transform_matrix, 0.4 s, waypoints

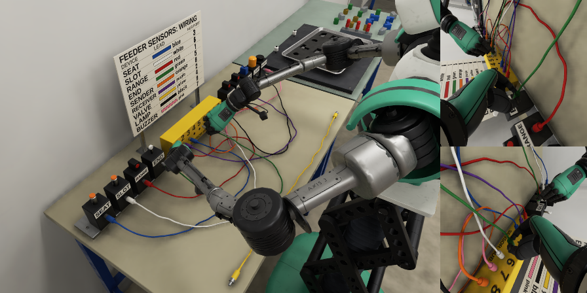R 581 30 83, 66 -17 -73, 0 97 -22, 3, tips 15 35 124, 16 60 125, 7 45 62, -10 43 56, -22 42 51. L 582 258 83, 67 10 -73, 1 99 15, 3, tips 16 -35 124, 16 -60 125, 7 -45 63, -10 -43 56, -22 -42 51. Base. Camera 55 764 840, 40 -61 -69, -84 -55 -1
right matrix: -0.751 -0.001 0.660 0.581 -0.149 0.974 -0.168 0.030 -0.643 -0.225 -0.732 0.083; gripper: 0.003; thumb: 0.015 0.035 0.124; index: 0.016 0.060 0.125; middle: 0.007 0.045 0.062; ring: -0.010 0.043 0.056; little: -0.022 0.042 0.051
left matrix: -0.738 0.010 0.675 0.582 0.109 0.989 0.104 0.258 -0.666 0.151 -0.731 0.083; gripper: 0.003; thumb: 0.016 -0.035 0.124; index: 0.016 -0.060 0.125; middle: 0.007 -0.045 0.063; ring: -0.010 -0.043 0.056; little: -0.022 -0.042 0.051
base: 0.000 0.000 0.000

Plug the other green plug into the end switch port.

right matrix: -0.751 -0.001 0.660 0.588 -0.149 0.975 -0.168 0.028 -0.643 -0.224 -0.732 0.062; gripper: 0.000; thumb: 0.015 0.041 0.122; index: 0.017 0.053 0.123; ring: -0.010 0.043 0.055
left matrix: -0.740 0.006 0.673 0.588 0.105 0.989 0.106 0.258 -0.664 0.149 -0.732 0.062; gripper: 0.000; thumb: 0.016 -0.042 0.122; index: 0.017 -0.053 0.123
